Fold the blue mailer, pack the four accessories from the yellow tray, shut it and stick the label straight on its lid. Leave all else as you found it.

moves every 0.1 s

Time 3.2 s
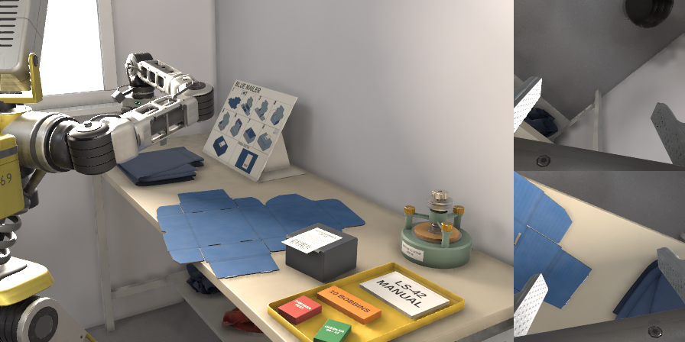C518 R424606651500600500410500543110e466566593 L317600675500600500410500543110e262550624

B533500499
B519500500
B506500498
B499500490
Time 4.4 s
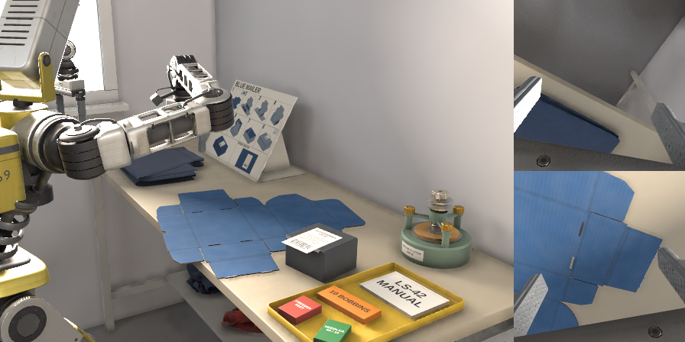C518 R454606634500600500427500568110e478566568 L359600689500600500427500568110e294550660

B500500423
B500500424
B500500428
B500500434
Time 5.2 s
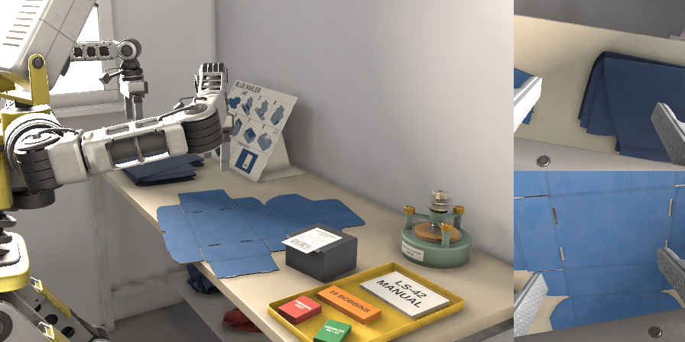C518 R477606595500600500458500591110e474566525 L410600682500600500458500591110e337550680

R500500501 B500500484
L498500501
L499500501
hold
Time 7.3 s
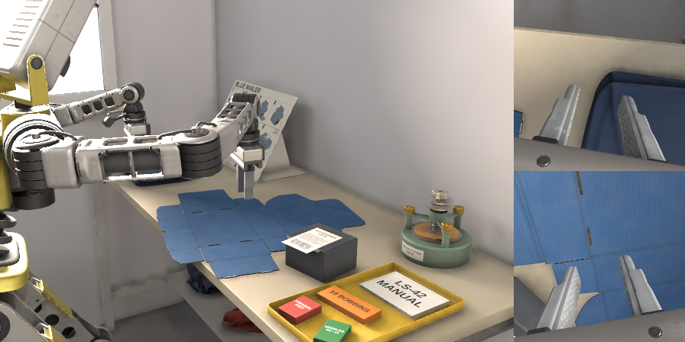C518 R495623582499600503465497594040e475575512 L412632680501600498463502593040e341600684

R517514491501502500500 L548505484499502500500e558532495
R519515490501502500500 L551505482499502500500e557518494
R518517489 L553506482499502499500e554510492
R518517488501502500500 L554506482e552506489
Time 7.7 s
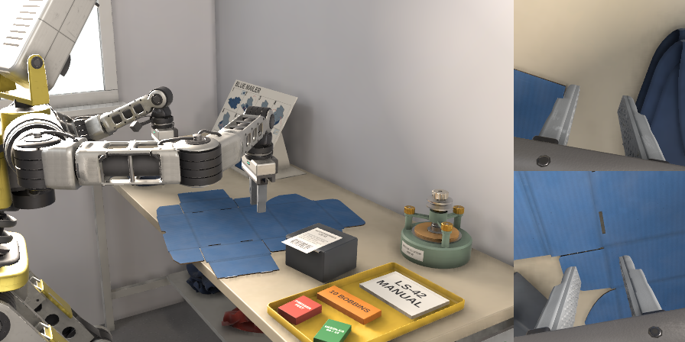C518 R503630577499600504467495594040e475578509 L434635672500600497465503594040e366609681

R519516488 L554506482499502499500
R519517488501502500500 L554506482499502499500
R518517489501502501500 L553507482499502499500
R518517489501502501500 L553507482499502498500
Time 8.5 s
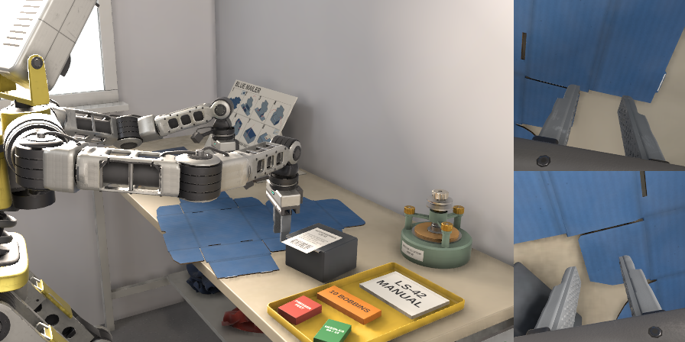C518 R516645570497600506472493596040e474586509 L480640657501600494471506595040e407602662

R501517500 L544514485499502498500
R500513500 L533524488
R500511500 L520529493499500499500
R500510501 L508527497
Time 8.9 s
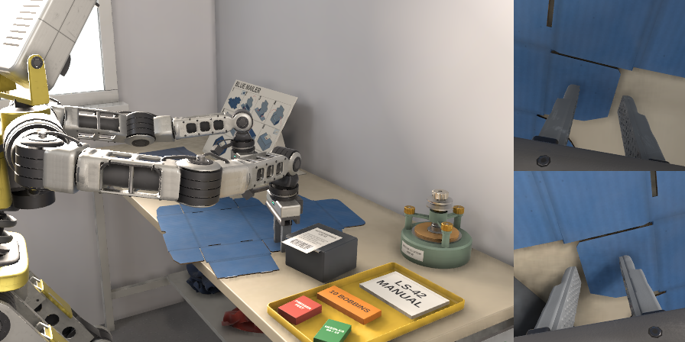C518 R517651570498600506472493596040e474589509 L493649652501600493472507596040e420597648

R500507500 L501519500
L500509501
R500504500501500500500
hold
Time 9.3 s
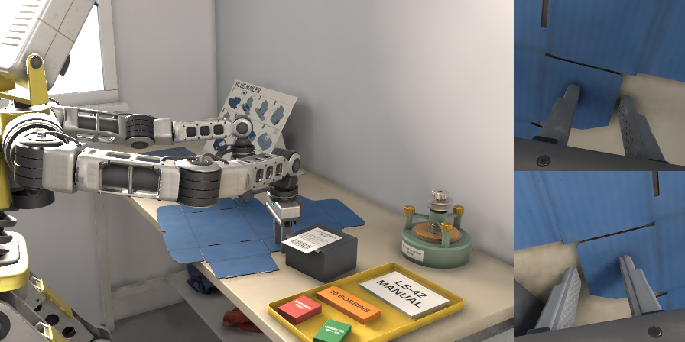C518 R517651570499600507472493596040e474589509 L492651652502600494472507596040e420598646

hold
R499503503 L501503499
R498502506 L503502495
R497502513500499500500 L499502498499499500500
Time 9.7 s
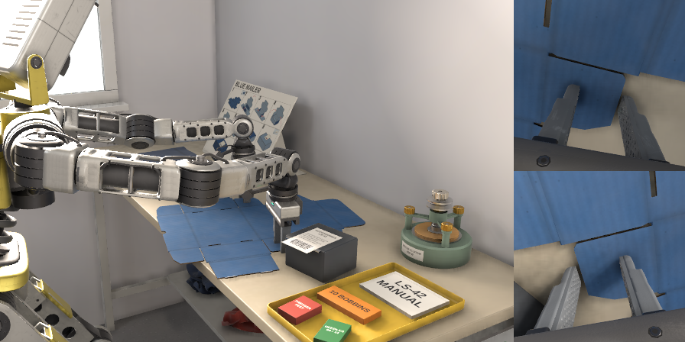C518 R516651571498600506472494596041e474589510 L493651651502600494472506596040e420598646

R497502521501496500500 L491502507499497500500
R497501526501494501500 L484502515499495500500
R496501528501494501500 L483501516499495499500
R496501528501494500500 L483501516499494500500
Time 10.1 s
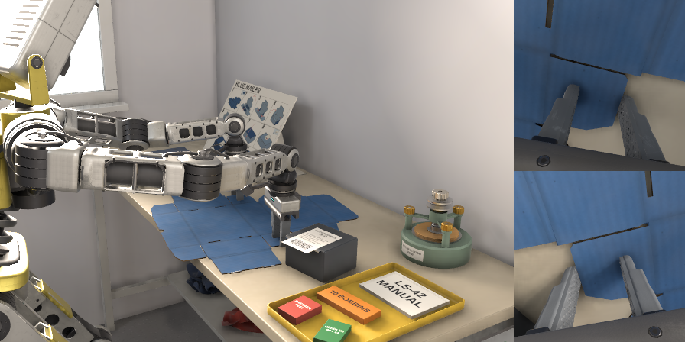C518 R516651580498600505465494594041e474589518 L486651658503600495465506594041e414602654

R496501527501494500500 L484502515499494500500
R497501521 L488501511499496500500
R497501512502498500500
hold
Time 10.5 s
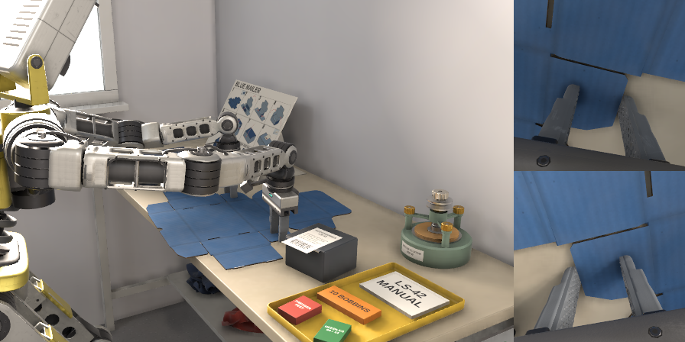C518 R515651585498600506461494592041e473589525 L482652662503600495461506592041e409605659

R498501503501499501500 L501501498499500500500
hold
hold
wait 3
R499497503 L501497498
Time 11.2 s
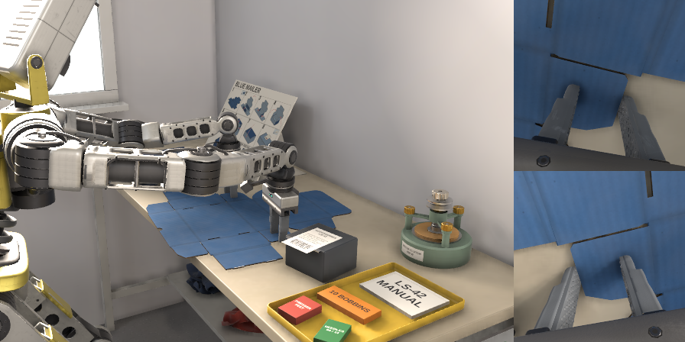C518 R515651585498600505461494592041e473589526 L482652662502600495460506592041e409605659

R498492504 L501492497
R497485506 L502485495
R496481508 L503482492
R494479512 L505480488
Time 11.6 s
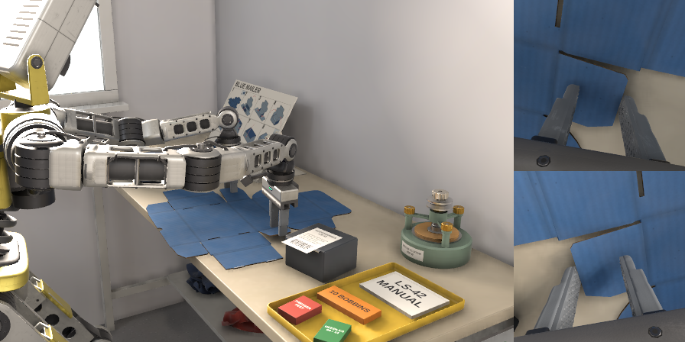C518 R515647586498600505461494592041e473587526 L482647662502600495460506592041e410603659

R493479516 L507480485
R491481520 L508482481
R490485523 L510486478497500499500
R488490527506499502500 L512491474494501498500e507494493
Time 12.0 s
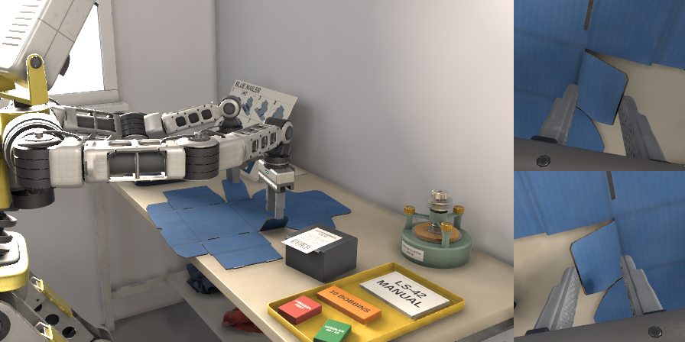C518 R513637592498600505461495592041e472582531 L485637656502600495460505591041e414599656

R486497531510499504500 L513498470490501496500
R485507533512499506500 L514507468488500495500
R485517532513499507500 L514518469486500495500
R488529527513500508500 L512529474485500496500
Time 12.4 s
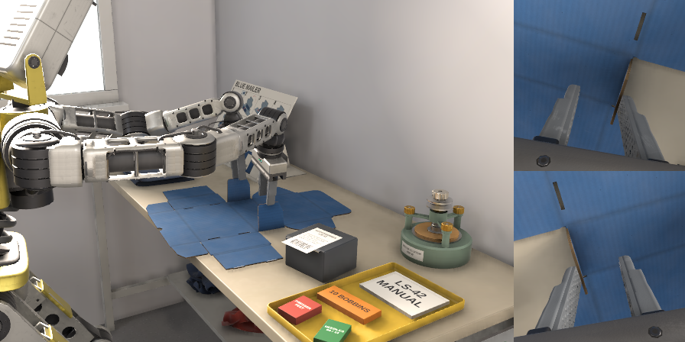C518 R507633605493598521461478589039e471583534 L490633643510598481462521590039e416598654

R491539520513500508500 L509539481485500496500
R495545512511500507500 L506545490487499497500
R495523512512500504500 L505524489489500494500
R497512505 L501512494493500496500
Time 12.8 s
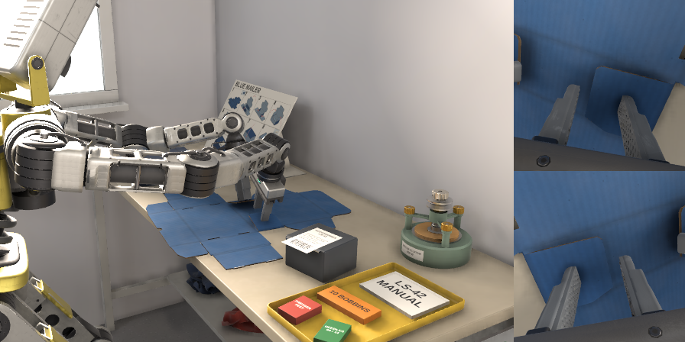C518 R504647611484592537463460584040e471593533 L493647636516592464463540584040e413608652

R499503502 L501503499498500499500
R500488498496500499500 L500488502504500502500
R502473494491500497500 L498473506509500504500
R506464486489500495500 L494464514511500505500
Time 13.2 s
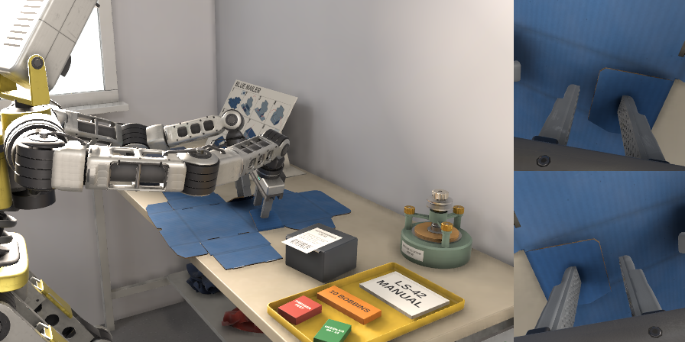C518 R505642610486594532463465586040e471590533 L493642637514594468463535586040e414605652

R507467479489500495500 L489467520511500505500
R502474467490500496500 L477475523510500505500
R492482458491500497500 L464482523509500504500e478498529
R479493457493500497500 L455492515507500503500e467502537
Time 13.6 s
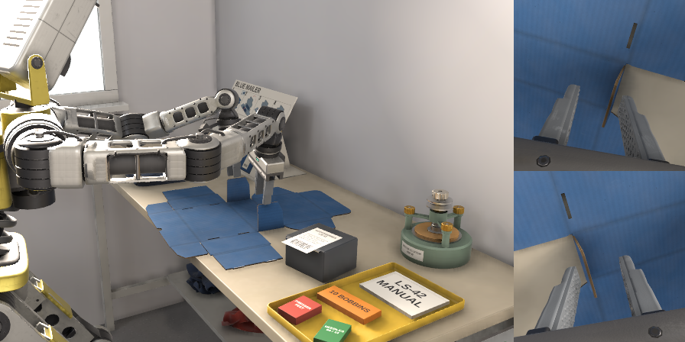C518 R505630597493598518461480590040e474581524 L483630647508598483461519590040e411600659

R469502460495500498500 L450502505504500502500e460502539
R465508462496500499500 L448509499503500502500e457498537
R463509463496500500500 L447510498502500502500e459496531
R462509464497500500500 L447510497502500503500e459496526
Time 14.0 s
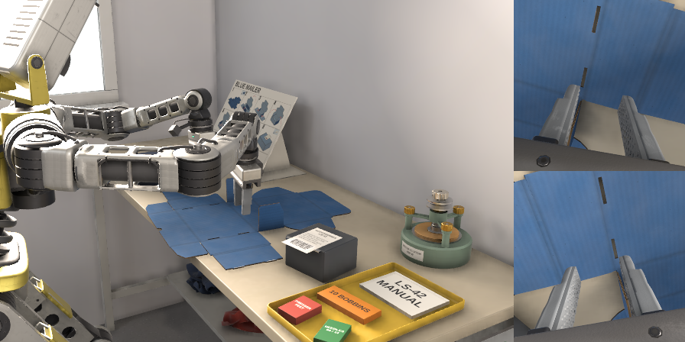C518 R491632581496599512461487591040e474582504 L462632648506599489461513591040e393600675

R462510464497500500500 L448510497502500503500e459496522
R462511465497500500500 L449511496502500502500e460497518
R463515468497499500500 L450514495502500502500
R466525477497499500500 L459524490
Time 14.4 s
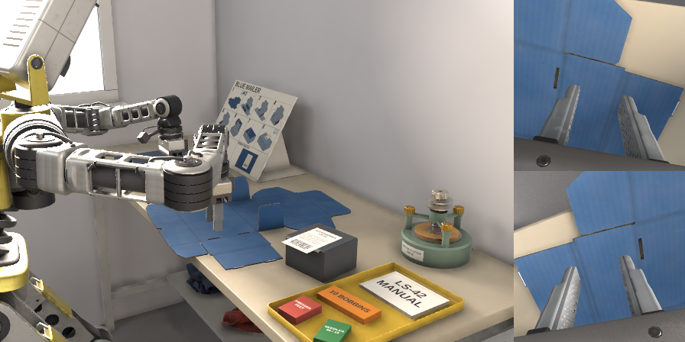C518 R475637566497600508460492591040e471584489 L440637646504600493460508591040e376599683

R470534487498500500500 L471534486
R480535496 L484536488500500501500
R489529501 L493530491
R495517502 L498517495
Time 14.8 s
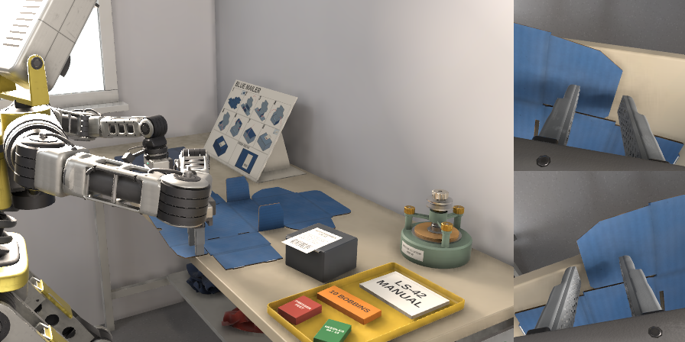C518 R466650563498600506460493592040e470590487 L431650641503600494460507591040e369603683

R498506501
hold
hold
R498502503 L501502497
R497501505 L501501495
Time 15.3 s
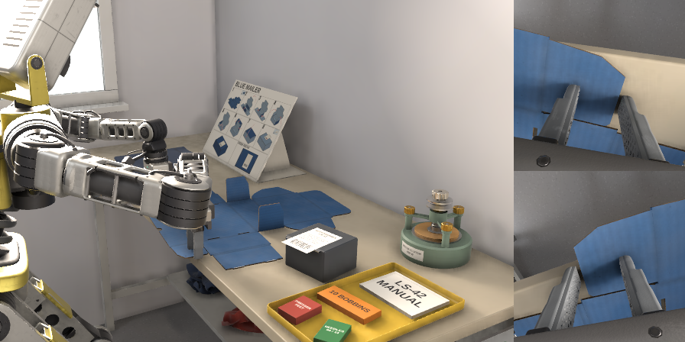C518 R465651563498600506460494592041e470591488 L431651641503600494460506591040e369604683

R497497505e502495504 L501497494
R498492503 L501492495
R497485505 L502485495
R496481507 L504481493
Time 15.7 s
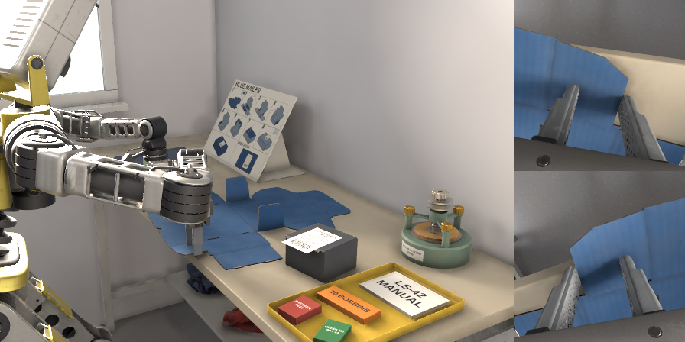C518 R464648564498600505461494592041e471588489 L431648640502600495460506591041e371603683

R495479512 L506480489
R494479515 L507480485
R492482519 L508481481498501499500
R491485522503500501500 L510485477497501499500
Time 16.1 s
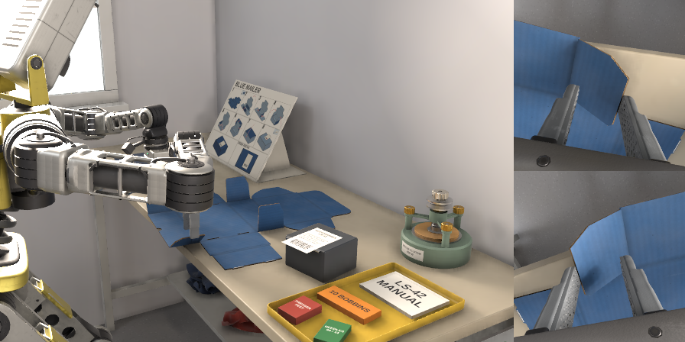C518 R463640567498600504461495592042e472585494 L433640637502600496460505591042e377602682

R489490527506499503500 L512491473494501497500
R487497530510499505500 L513497470490501496500
R486507532513499506500 L514507468487501495500
R487517531514499507500 L514517468485501494500
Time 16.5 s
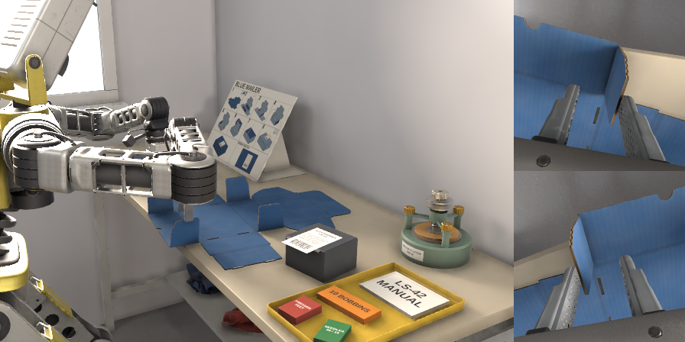C518 R458633579495599515461484591040e474584500 L438633625507599487461515591040e384602679

R489529527514499507500 L512529472484501495500
R492539521513500507500 L510538479485500496500e484522498
R496544512511500507500 L507544488487500496500
R495523511512500504500 L505523489489500493500
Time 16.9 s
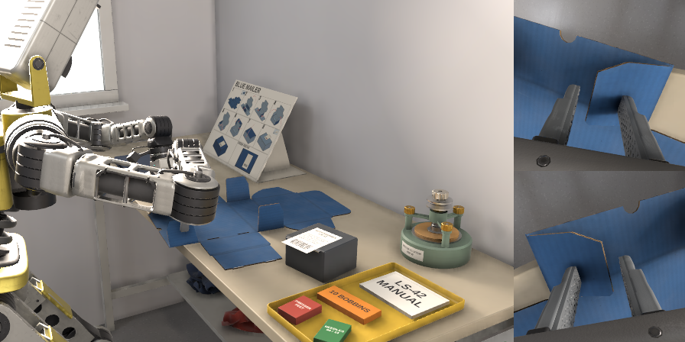C518 R454645589485593533463464586040e472594499 L442645615513593467463536586040e380610677

R497514505507500502500 L501513494493500496500
R499503502 L501502499498500499500
R501486498496500499500 L500486502504500502500
R503469493490500496500 L498469507509500504500
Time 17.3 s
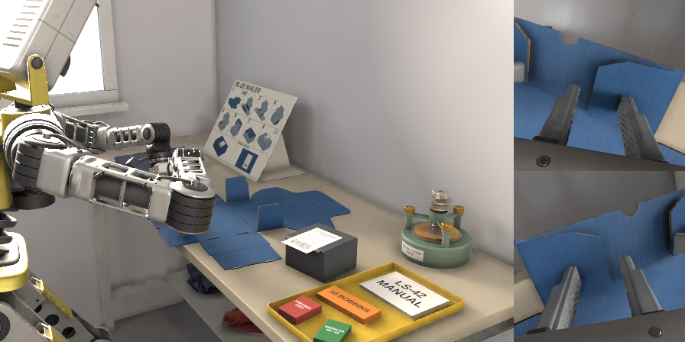C518 R453645589484592536464461585040e472596498 L442645615515592464463539585040e378611678

R508462484488500495500 L494462517511500505500
R515466476489500495540 L492466527512500505540
R529476472490500495500 L499476540511500505500
R541486470490500496500 L507487550509500505500
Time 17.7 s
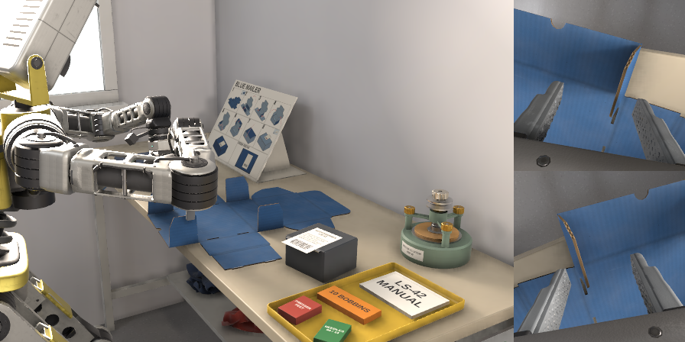C518 R460631580492598520461478590076e473585498 L440631626509598481461521590080e383601680

R547499471492500497500 L511500555507500504500
R548509471494500498500 L512509555506500502500
R548515471495500498500e496499485 L511515555505500502500
R546519471496500498500 L510519553504500502500
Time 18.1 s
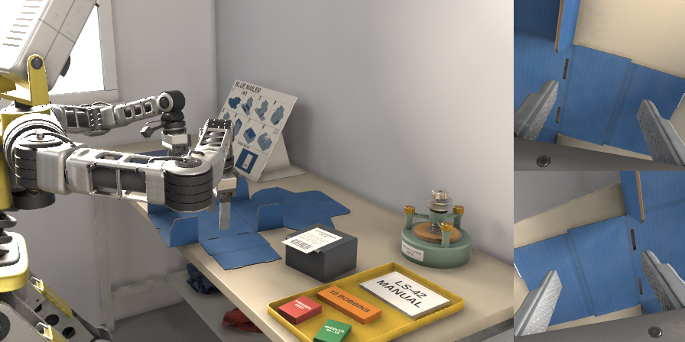C518 R481634567495599511461488591080e472583491 L445634650504599489460512591080e379598682

R539527471 L505527548503500501500
R529535472499500499500 L500534540e485503503
R517535481499500499500 L498536525
R508530492 L499531512
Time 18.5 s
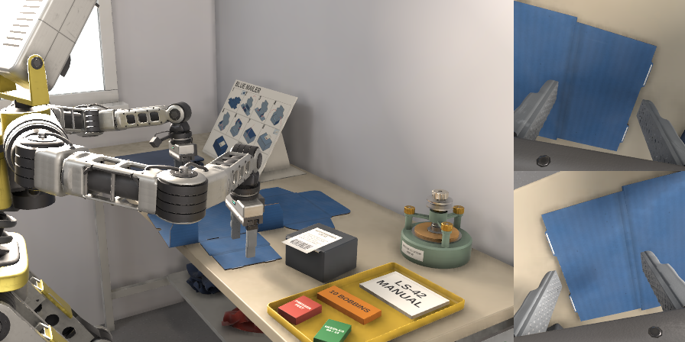C518 R494647556496600508461491591080e469587485 L446647667503600491460509591080e374600683

R502518498 L500519504
R500506500
hold
hold
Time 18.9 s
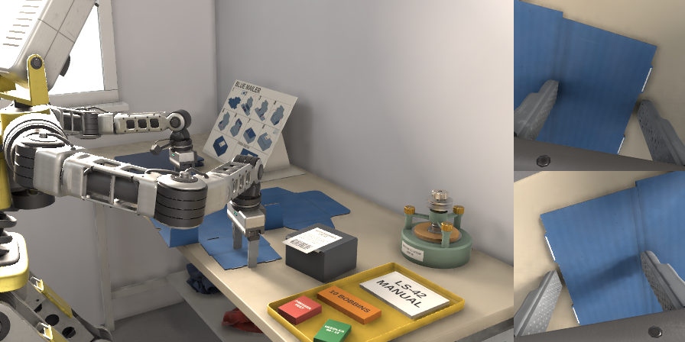C518 R495651556497600508460492591080e469589485 L446651668503600492460509591080e373601683

R498502502 L501502496
R496501504 L502501494500501500500
R495497505 L502497493
R497491504 L502491494
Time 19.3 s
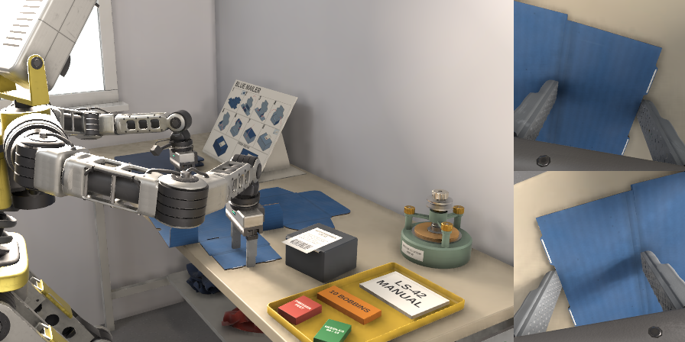C518 R493651557497600507460492592081e469589486 L446651666503600493461508592081e374602683

R498484504 L502484495
R497480506 L503480493
R495478511 L504479489
R493478515 L506478485
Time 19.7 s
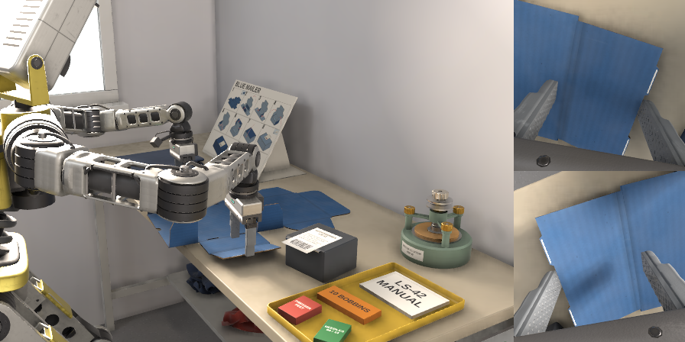C518 R493643558497600507461493592081e470586486 L447643665503600493461507592081e376599683

R492479519 L508479481
R490482522 L510482478
R490487523503500501500 L510488477497500499500
R490494524504500502500 L510494476496500498500
